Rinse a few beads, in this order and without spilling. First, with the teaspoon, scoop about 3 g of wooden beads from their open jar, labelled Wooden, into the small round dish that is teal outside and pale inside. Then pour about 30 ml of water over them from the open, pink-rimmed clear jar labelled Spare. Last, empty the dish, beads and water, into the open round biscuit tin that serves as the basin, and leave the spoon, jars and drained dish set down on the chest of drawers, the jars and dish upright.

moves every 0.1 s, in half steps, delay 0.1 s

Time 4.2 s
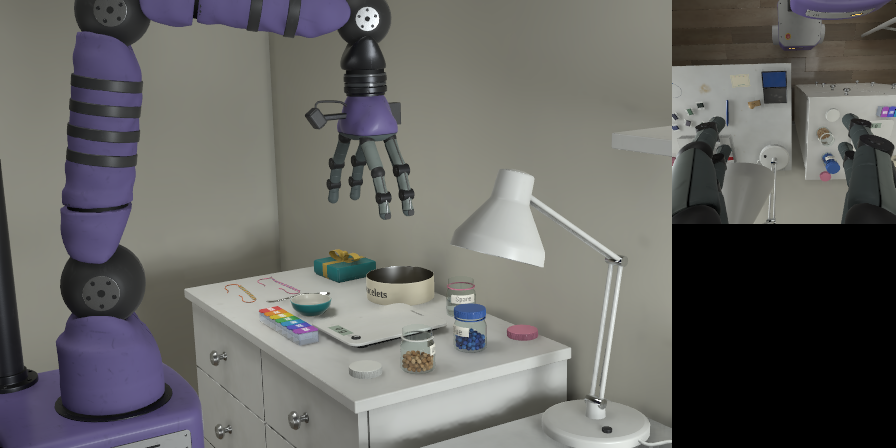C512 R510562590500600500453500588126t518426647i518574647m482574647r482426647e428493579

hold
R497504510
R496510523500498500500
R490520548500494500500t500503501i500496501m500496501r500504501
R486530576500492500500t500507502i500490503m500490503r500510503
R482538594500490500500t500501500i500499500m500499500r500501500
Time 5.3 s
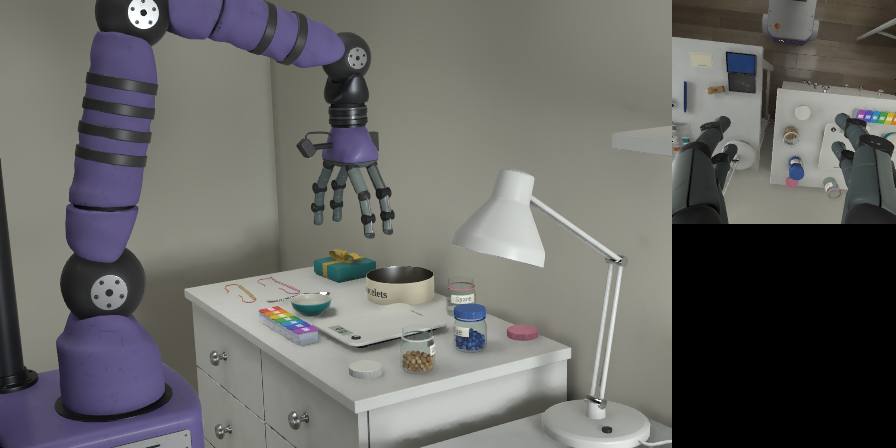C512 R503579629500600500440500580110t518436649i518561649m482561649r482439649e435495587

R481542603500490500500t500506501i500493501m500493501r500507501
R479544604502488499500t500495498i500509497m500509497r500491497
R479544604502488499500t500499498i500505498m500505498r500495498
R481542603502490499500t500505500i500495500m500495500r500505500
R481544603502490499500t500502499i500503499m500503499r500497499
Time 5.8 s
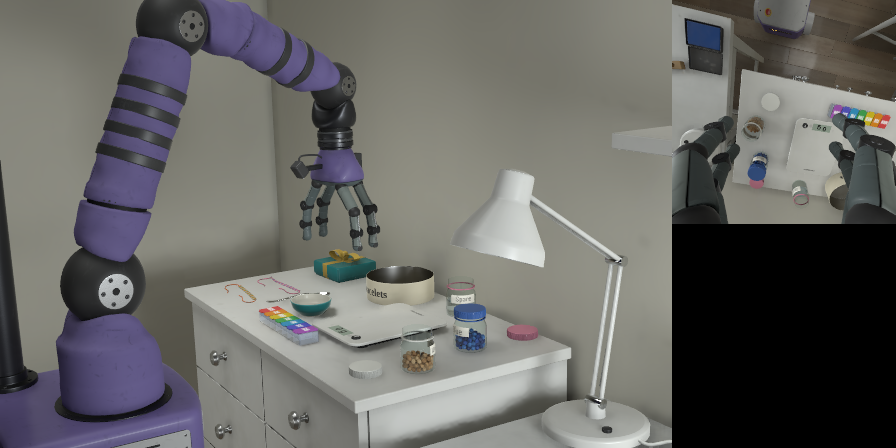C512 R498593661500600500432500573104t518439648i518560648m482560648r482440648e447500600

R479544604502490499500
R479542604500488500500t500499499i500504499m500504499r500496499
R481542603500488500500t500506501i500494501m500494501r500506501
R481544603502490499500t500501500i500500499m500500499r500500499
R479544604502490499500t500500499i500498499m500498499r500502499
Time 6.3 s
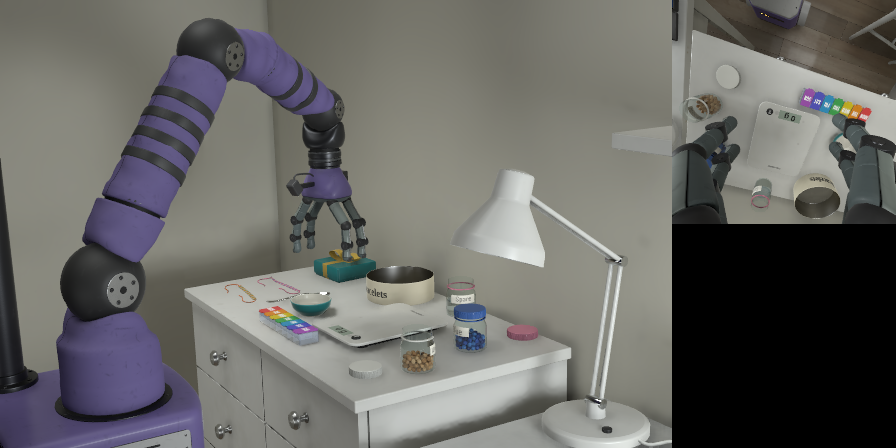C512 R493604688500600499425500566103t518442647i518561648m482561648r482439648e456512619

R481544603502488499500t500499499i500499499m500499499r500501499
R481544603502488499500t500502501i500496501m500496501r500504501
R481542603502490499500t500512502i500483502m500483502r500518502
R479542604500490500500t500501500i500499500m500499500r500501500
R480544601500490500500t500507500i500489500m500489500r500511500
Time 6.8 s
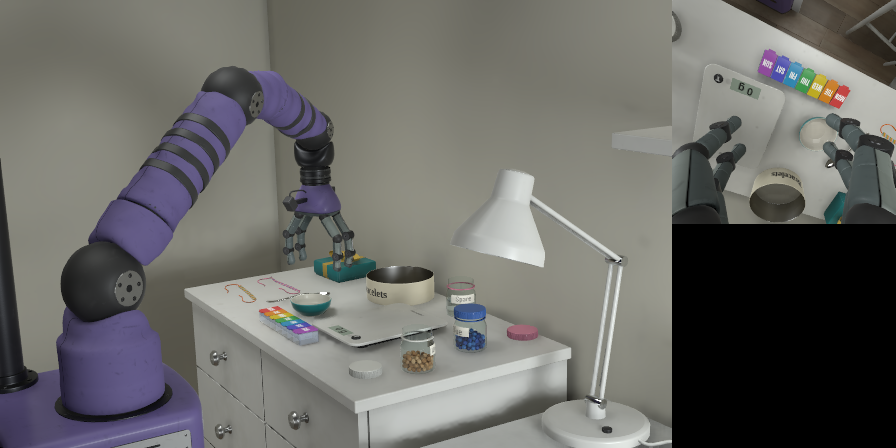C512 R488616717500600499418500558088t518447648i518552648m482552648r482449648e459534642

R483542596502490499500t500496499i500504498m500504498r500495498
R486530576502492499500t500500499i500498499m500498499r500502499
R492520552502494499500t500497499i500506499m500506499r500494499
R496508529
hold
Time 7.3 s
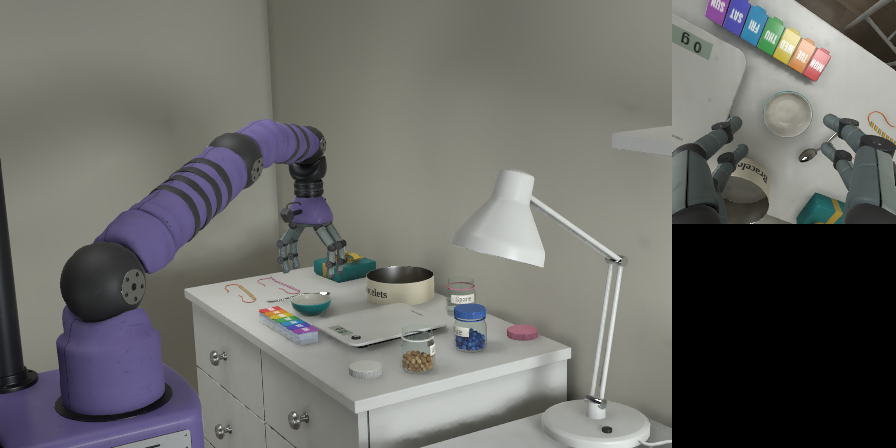C512 R484624735500600499415500552093t518445647i518554647m482554647r482446647e455559658

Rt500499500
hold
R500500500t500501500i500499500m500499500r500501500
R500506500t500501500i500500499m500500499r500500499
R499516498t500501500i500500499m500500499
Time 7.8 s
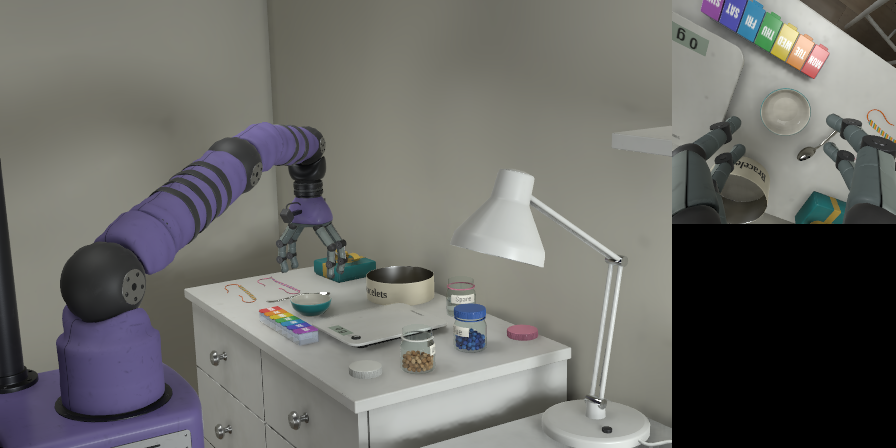C512 R484624735500600500415500552094t518445647i518555647m482555647r482445647e455559657

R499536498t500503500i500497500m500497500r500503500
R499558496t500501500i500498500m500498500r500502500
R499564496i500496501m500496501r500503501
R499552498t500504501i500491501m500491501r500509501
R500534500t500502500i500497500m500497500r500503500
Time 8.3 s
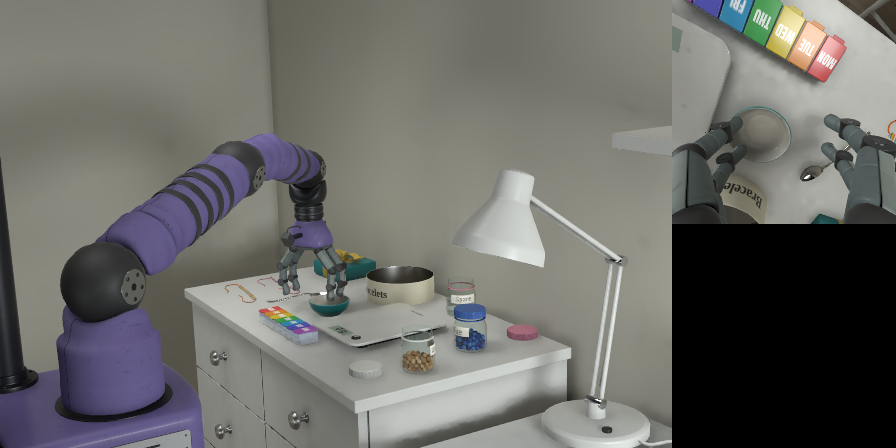C512 R484638735500600500415500552087t518447647i518550647m482550647r482449647e457561658

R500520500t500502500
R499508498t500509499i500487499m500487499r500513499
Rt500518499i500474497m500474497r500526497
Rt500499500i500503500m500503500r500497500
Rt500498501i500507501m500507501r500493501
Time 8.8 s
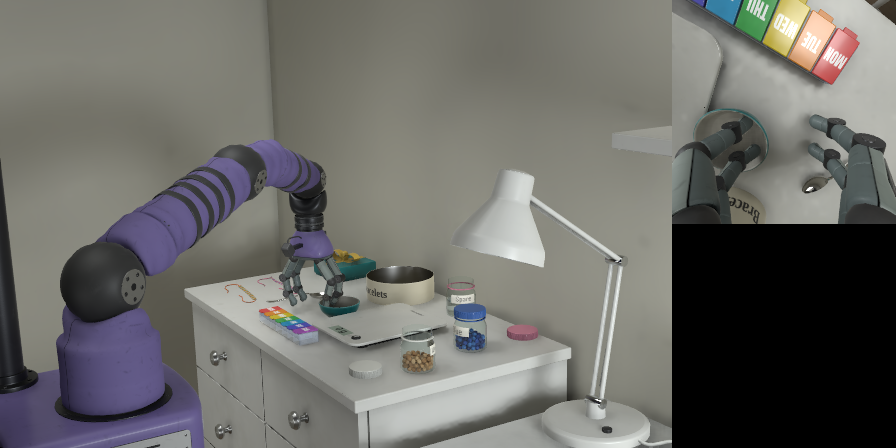C512 R484641735500600500415500552058t518460646i518534646m482534646r482466646e457562658

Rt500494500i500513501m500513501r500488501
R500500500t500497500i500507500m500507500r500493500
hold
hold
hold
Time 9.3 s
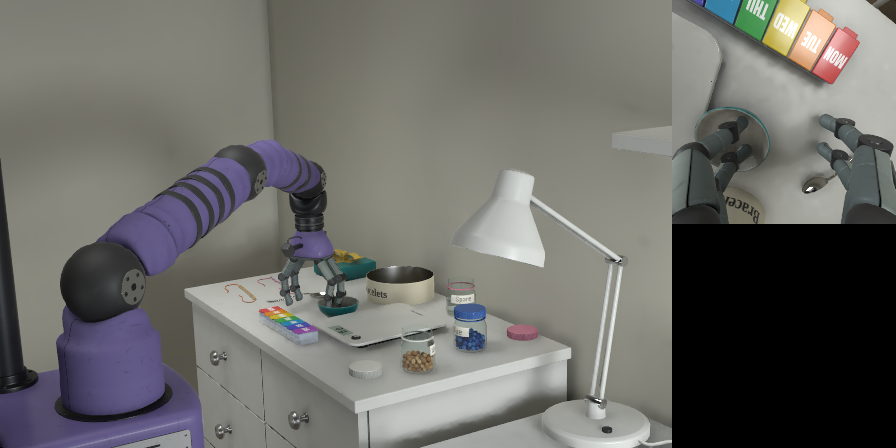C512 R484641735500600500415500552080t518452647i518548647m482548647r482452647e457562658

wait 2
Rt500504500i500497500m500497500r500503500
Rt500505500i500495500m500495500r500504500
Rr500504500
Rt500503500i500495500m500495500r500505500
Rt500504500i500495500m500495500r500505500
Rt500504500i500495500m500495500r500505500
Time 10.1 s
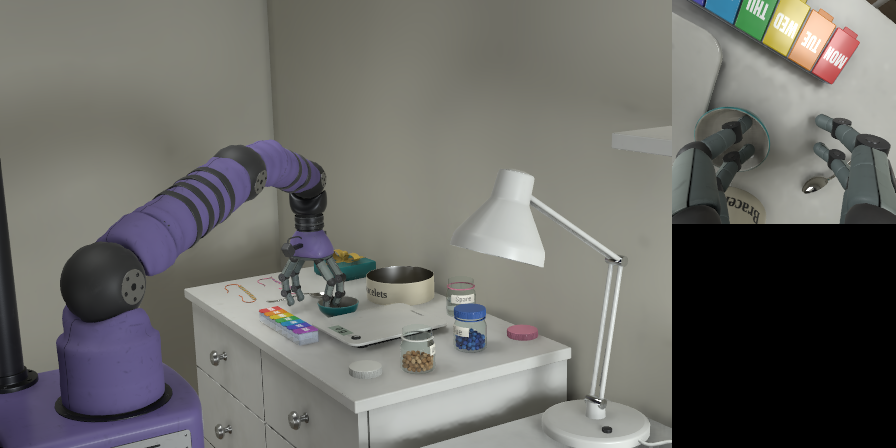C512 R484641735500600500415500552067t518458647i518542647m482542647r482458647e457562658

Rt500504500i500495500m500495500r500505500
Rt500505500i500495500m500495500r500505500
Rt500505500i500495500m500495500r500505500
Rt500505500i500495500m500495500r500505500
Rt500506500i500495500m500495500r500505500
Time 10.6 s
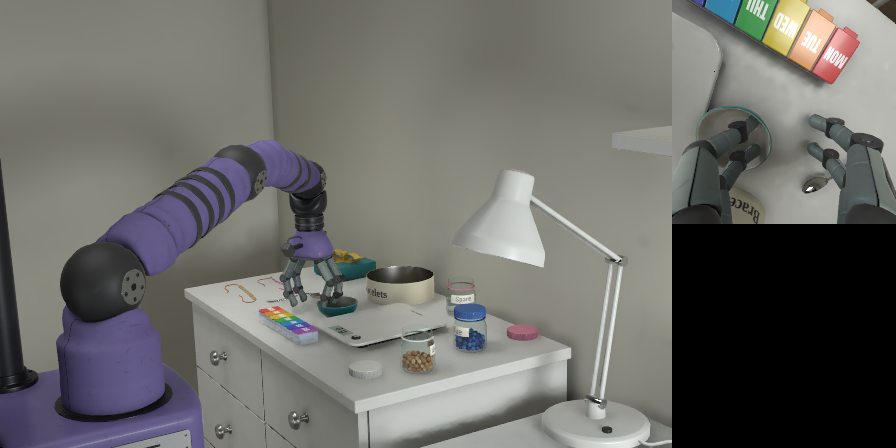C512 R484641735500600500415500552053t518465647i518534647m482534647r482465647e457562658

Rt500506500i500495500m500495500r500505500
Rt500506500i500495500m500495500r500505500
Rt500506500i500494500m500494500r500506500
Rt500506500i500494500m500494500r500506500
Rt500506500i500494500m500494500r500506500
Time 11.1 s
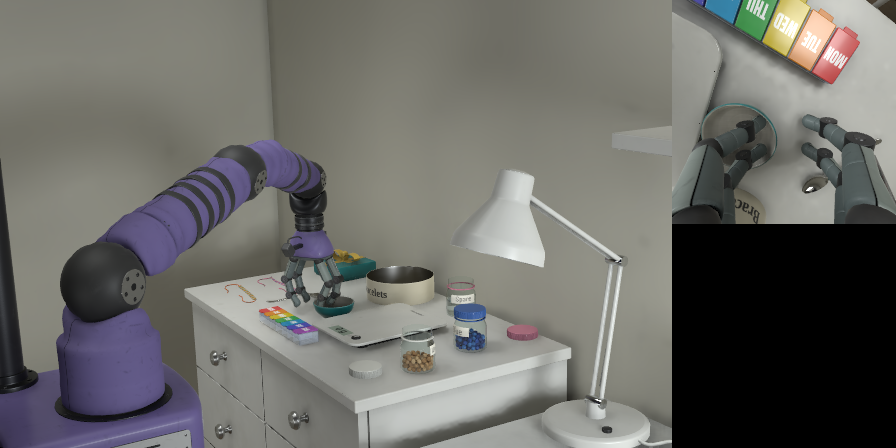C512 R484641735500600500415500552034t518476647i518525647m482525647r482474647e457562658

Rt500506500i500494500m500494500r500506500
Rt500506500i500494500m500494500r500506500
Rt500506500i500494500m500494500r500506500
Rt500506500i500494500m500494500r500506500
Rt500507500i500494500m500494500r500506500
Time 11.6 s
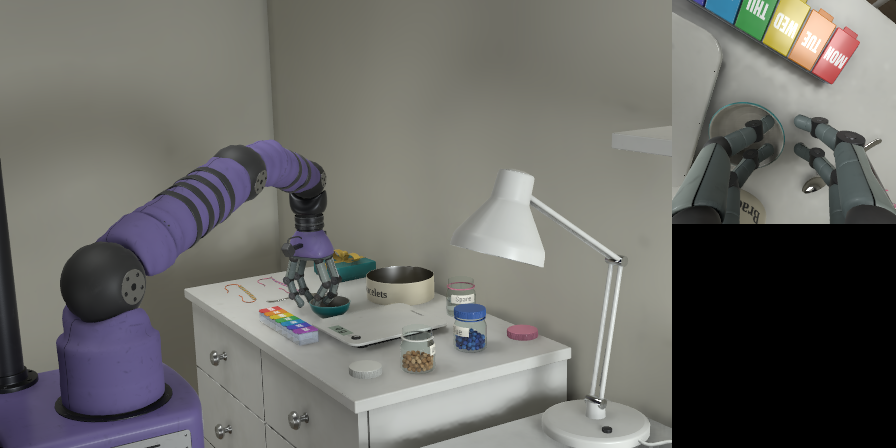C512 R484641735500600500415500552017t518484647i518518647m482518647r482481647e457562658

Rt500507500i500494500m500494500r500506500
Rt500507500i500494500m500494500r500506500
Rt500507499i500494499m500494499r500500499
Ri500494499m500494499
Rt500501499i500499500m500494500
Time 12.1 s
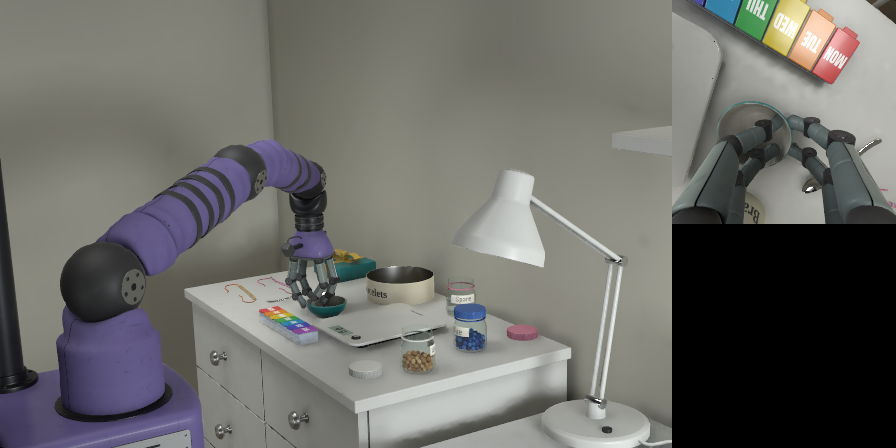C512 R484641735500600500415500552002t518493647i518511647m482509647r482486646e457562658

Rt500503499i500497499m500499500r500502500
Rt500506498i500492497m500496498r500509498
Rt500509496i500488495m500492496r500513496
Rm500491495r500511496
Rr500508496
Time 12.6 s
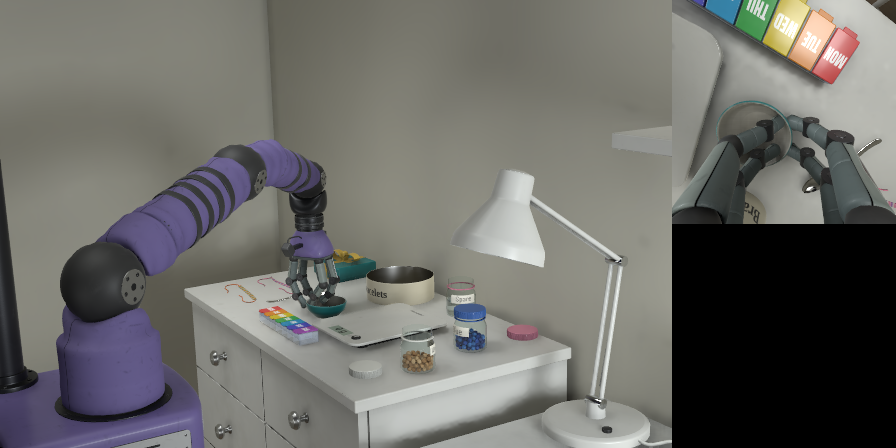C512 R484641735500600500415500553000t518494647i518510647m482508647r482488646e457562658

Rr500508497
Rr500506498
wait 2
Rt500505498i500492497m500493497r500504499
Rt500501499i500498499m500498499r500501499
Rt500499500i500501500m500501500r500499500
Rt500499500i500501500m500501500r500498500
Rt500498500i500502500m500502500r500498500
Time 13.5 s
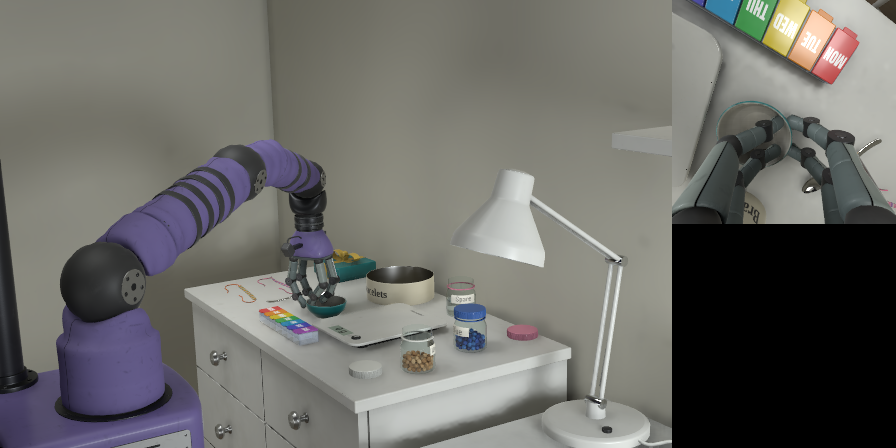C512 R484641735500600500415500552003t518493647i518512647m482510647r482488645e457562658

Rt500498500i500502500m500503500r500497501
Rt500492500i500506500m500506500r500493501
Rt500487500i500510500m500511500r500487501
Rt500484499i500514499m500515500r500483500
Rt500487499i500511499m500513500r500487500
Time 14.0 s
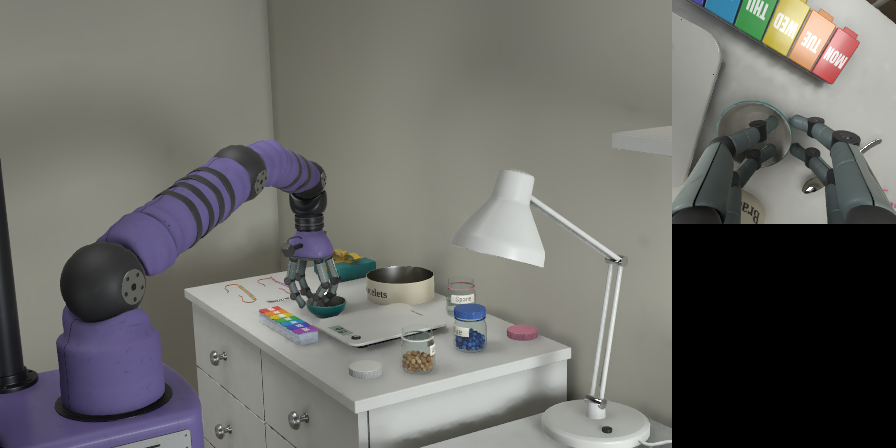C512 R484641735500600500415500552022t518481647i518520647m482518647r482478646e457562658

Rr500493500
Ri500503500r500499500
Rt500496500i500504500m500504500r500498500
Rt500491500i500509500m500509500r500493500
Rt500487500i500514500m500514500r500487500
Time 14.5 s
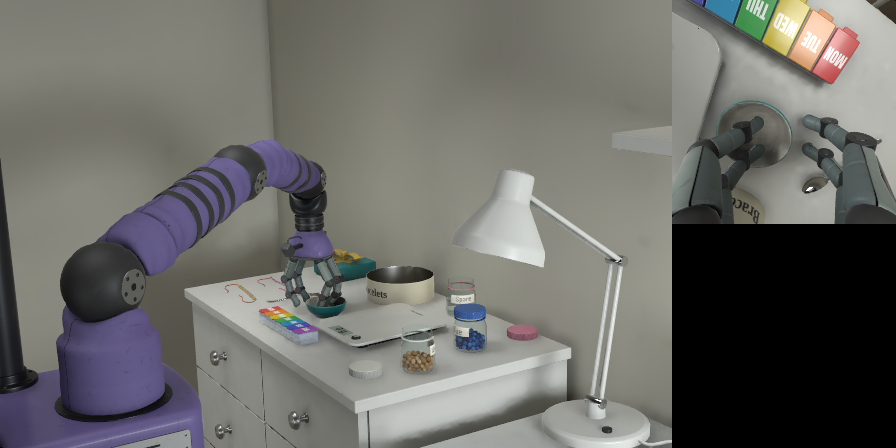C512 R484641735500600500415500552048t518467646i518531646m482532647r482467646e457562658

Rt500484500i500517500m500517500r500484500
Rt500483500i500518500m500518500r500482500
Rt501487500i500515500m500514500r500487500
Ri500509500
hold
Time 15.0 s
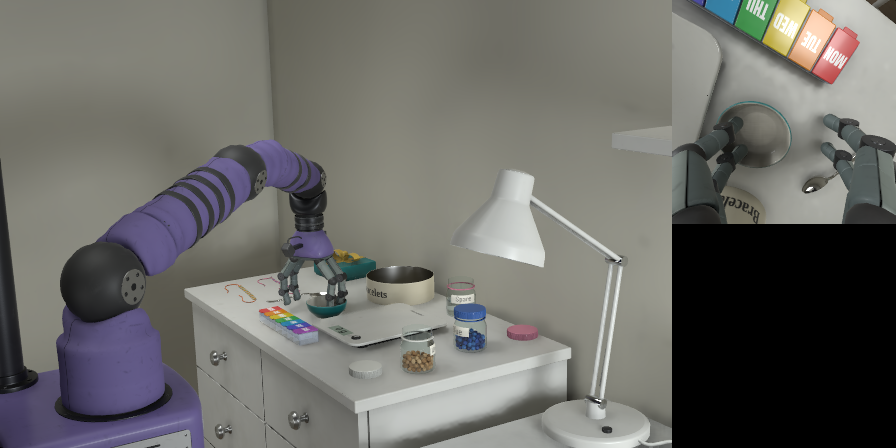C512 R484641735500600500415500552093t519445646i518555647m482554647r482446647e457562658

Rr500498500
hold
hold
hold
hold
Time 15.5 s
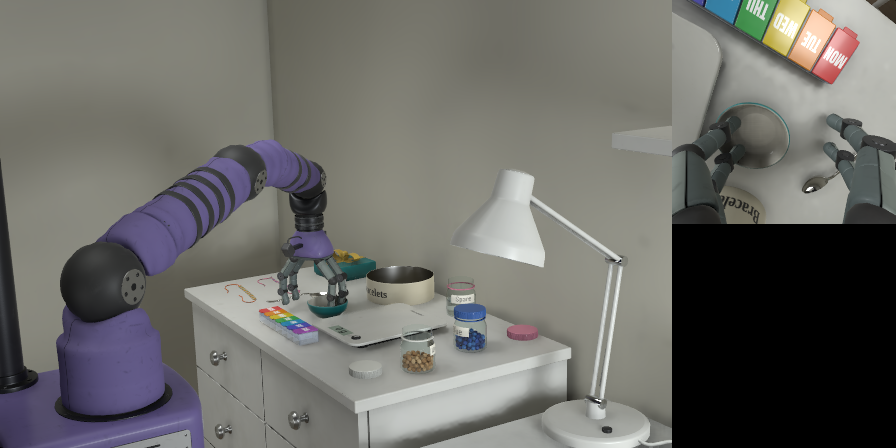C512 R484641735500600500415500552095t519445646i518556647m482555647r482444647e457562658

hold
R500498500
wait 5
R500498500
R500496500
R500492500
R500486500
R500480500
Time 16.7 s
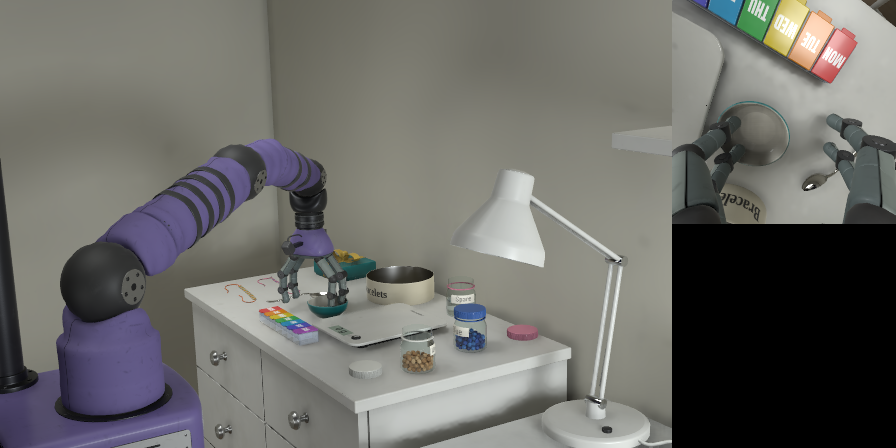C512 R484639735500600500415500552095t519445646i518556647m482555647r482444647e457561658

R499478498
R499478498
R503480497
R505484496
R509488495
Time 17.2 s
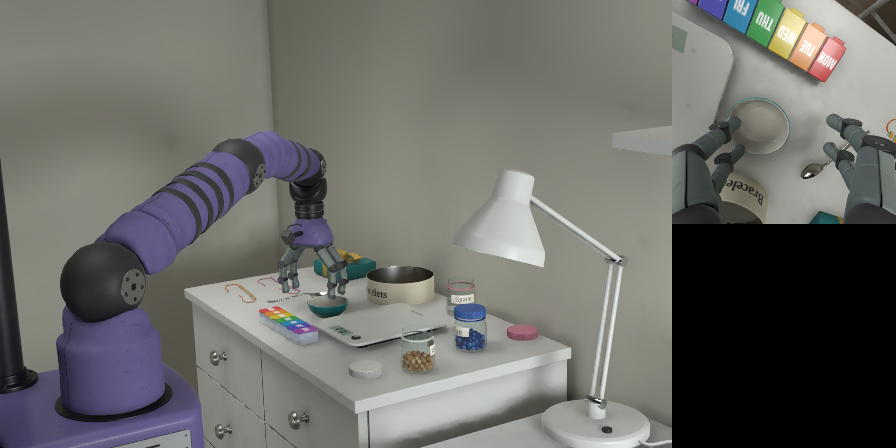C512 R485634734500600500415500552095t519445646i518556647m482555647r482444647e457559657

R511492494
R510494492
R510496492
R510496492
R510496492
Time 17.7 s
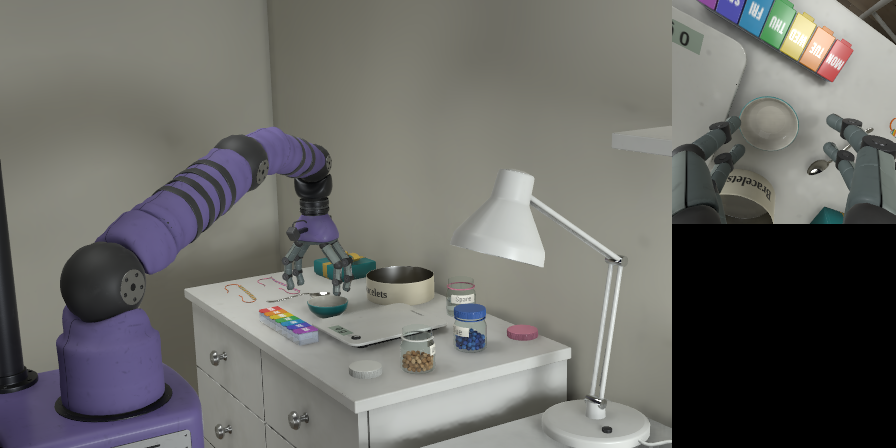C512 R488632732500600500415500552095t519445646i518556647m482555647r482444647e459557655

R510494492
R510494492
R510496492
R511496494
R507498495
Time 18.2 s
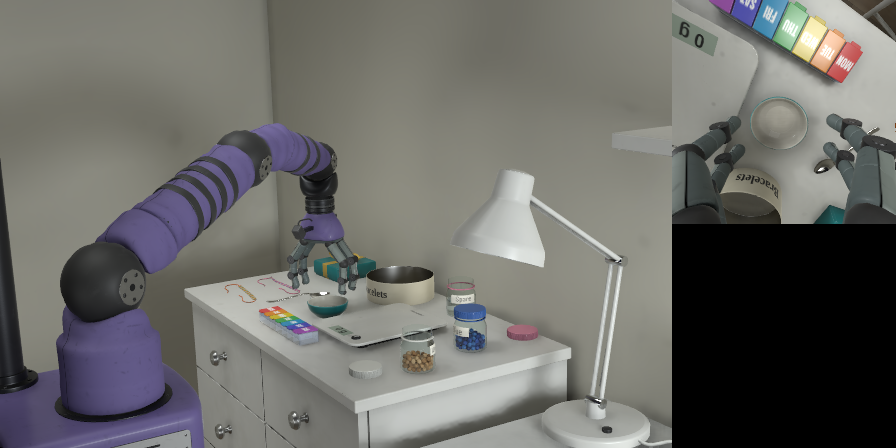C512 R490631730500600500415500552095t519445646i518556647m482555647r482444647e460555654

R503498497
hold
hold
R500500500
R500504500500496500500
R500508500500490500500t500501500r500501500
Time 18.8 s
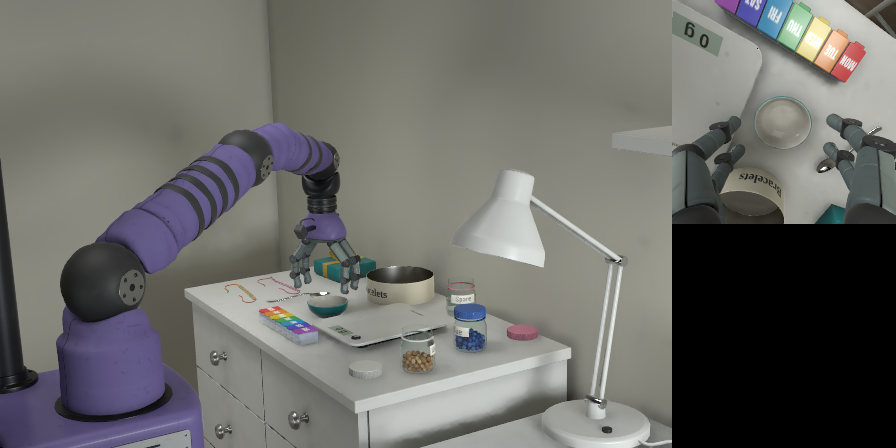C512 R491631730500600500414500551095t519445646i518556647m482555647r482444647e461555654

R502514499500480500500i500499500m500499500
R504520499500472500500t500502501i500498500m500498500r500502500
R504524499500472500500t500504500i500495500m500496500r500505500
R503524501500478500500t500501500i500499500m500499500r500502500
R501524502500486500500i500498500m500498500r500503500
